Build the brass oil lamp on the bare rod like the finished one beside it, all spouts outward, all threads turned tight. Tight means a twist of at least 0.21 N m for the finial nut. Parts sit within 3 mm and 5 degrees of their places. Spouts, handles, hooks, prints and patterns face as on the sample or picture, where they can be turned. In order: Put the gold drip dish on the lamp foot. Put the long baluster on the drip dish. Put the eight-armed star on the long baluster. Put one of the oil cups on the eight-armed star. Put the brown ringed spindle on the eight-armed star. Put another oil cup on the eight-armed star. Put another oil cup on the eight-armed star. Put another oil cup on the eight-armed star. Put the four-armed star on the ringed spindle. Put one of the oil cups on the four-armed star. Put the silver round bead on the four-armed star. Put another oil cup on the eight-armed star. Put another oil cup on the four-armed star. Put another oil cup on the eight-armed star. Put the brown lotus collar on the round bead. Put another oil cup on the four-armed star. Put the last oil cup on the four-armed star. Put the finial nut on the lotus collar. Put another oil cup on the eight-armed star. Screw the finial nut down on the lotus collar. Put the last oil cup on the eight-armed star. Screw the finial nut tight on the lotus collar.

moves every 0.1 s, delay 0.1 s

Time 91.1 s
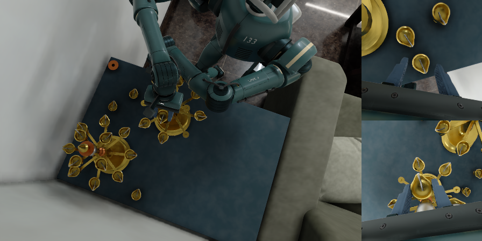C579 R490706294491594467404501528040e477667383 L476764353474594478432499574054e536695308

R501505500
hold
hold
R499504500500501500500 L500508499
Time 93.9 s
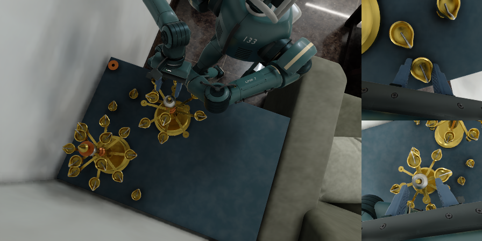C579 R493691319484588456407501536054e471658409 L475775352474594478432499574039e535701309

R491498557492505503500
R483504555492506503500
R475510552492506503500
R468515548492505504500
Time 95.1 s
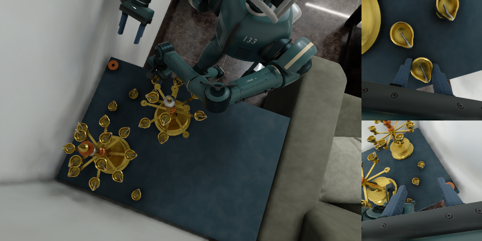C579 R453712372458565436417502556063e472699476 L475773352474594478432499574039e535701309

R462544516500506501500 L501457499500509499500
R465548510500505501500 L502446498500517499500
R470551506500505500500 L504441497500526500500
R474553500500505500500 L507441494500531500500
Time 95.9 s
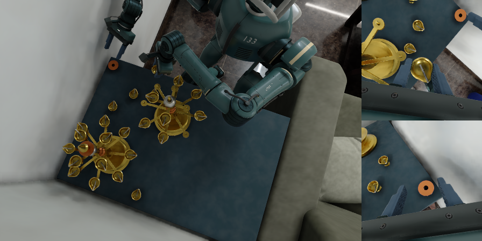C579 R427755377448564443427502569063e475707480 L481727347466594498494500600039e549681293

R493528492 L531458471500532500500
R497515496 L534463468499531500500
L536466466500532499500
L535468463500532499500
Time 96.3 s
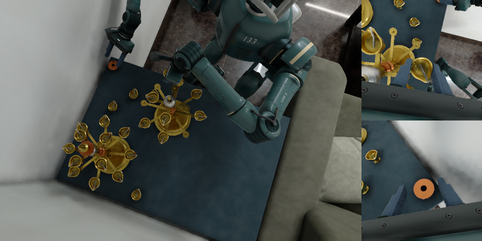C579 R425765375447564444428502569063e470707474 L495709334468594514541500591039e564680279

L534470459500532499500
L529480456500531499500
L524492451500531499500
L515510451500530499500e518512490
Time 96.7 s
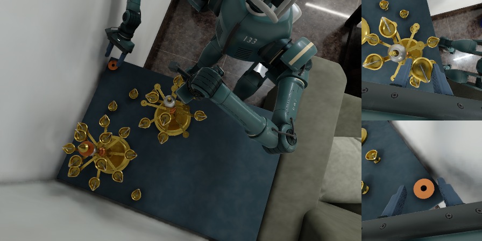C579 R425765375447564444428502569063e470707474 L510697312480594528582501557039e580685270

L506528453500530499500e512510493
L500541457499531500500e504513495
L496548461499531500500e498516497
L495549468500528500500e494514499
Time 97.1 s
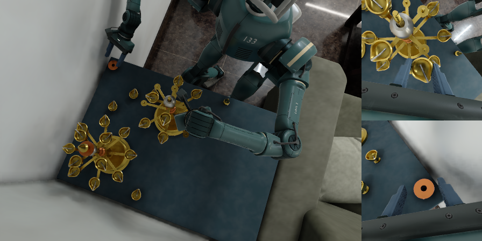C579 R425765374447564444428502569063e470707474 L511710295492594534598501520039e583689267

L495548476500524500500e492516500
L496541484499517500500e494516500
L498530492499508500500
R500500500 L499517497
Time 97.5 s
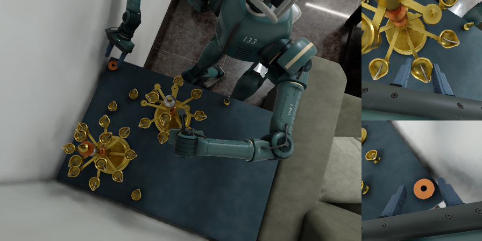C579 R425765374447564444428502569063e470707474 L509730286503594534599500490039e580696267

L500507499500501501500
hold
L500499500500500500500
L500499500
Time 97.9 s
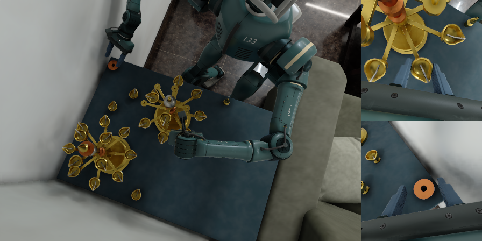C579 R425765374447564444428502569063e470707474 L509733285503594534599501488039e581698267

R499504499 L500502500
R497511497 L500507500
R496517495 L500510500
R495518495 L500510500
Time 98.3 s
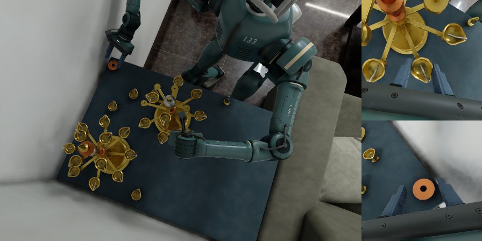C579 R423769373447564444428501569063e468707472 L509735285503594534599501489039e581700267

R496517496 L500507501
R497514496
R498510497 L500501500
hold
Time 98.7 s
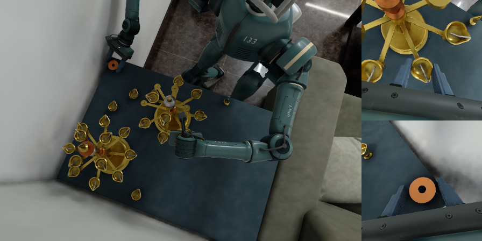C579 R422775372447564444428501569063e465708468 L509737286503594534599501489039e581700266

hold
hold
R500500500500500500460 L500501500500500500515
R500500500500500500460
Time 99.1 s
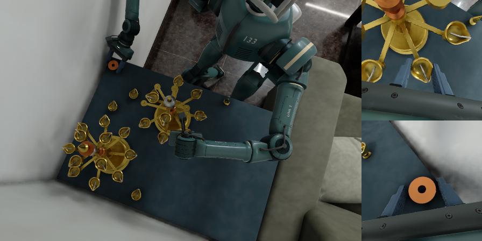C579 R422776372447564444428501569063e465708468 L509737285503594534599501489040e581700266

R500500500500500500460
R500500500500500500460
R500500500500500500490
R500500500500500500490
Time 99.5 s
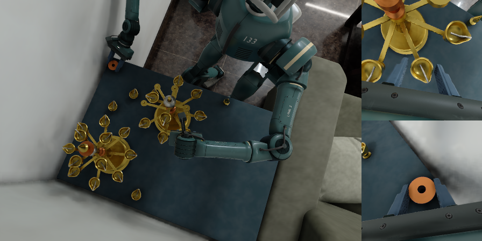C579 R422776372447564444428501569047e465708468 L509737285503594534599501489054e581701266

R500494500500500500490 L500494499
R500484500 L500484497
R503468502500501500500 L494476491502493500500
R508455505 L486473482505482499500
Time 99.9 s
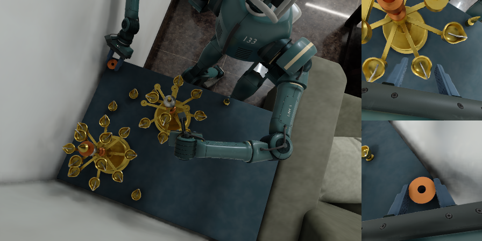C579 R422769372447564444429502570047e467707470 L508731284502594535600501493054e580698267

R514446507 L476479472508471500500
R518443508 L466490464511462503500
R522442508 L460501459512457505500
R525443508 L458509457511456506500
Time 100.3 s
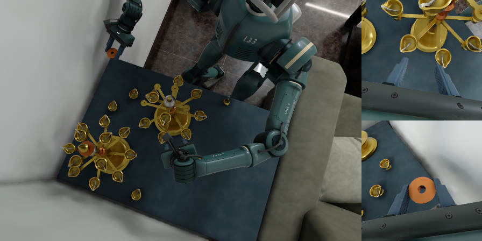C579 R429748375447564444429502570047e472706477 L496725271482588544593500537054e576697269

R527443507 L457517455510454509500
R528443506 L458523455508454511500
R530443504 L461529454507453512500
R531444501 L464533457505454513500
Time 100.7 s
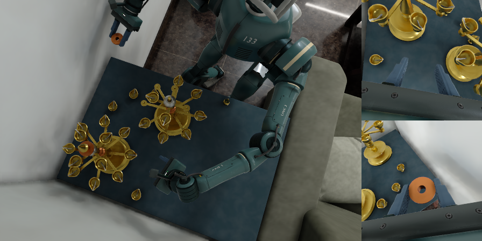C579 R441723378447564444428502570047e476706481 L478733252444577532549500587054e574703269

R531448497 L469536460502456514500e514520495
R530453493 L473535463499459513500
R528458489e485469476 L477533467498463512500
R526464483 L480529474498469511500
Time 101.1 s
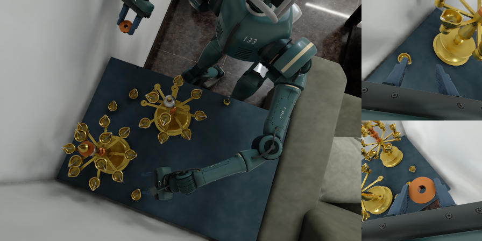C579 R455702376448564444428501569047e471699475 L465747235424564491488500599054e578711268

R525469478 L484527479497473509500e483511509
R526472473 L486525482496477507500e478515512
R529474464499500500500 L489523488497485505500
R531478454 L492518493499493503500
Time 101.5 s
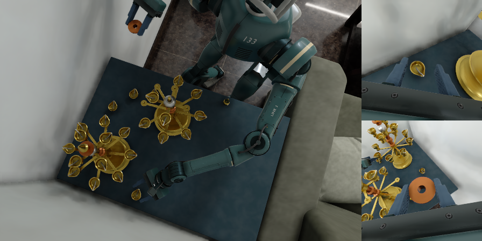C579 R466689366447565445428501570047e465683462 L458759226426554460452499588054e570715271

R531484447 L496510496
R528490444e505463440
R526494443e510469441 L500500501
R525496442e514475441
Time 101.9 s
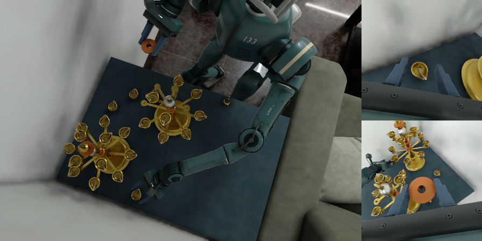C579 R479682343447565445428501570047e465665436 L457762225427552457449499586054e566719274

R524501441
R523506442
R520513448
R516518457
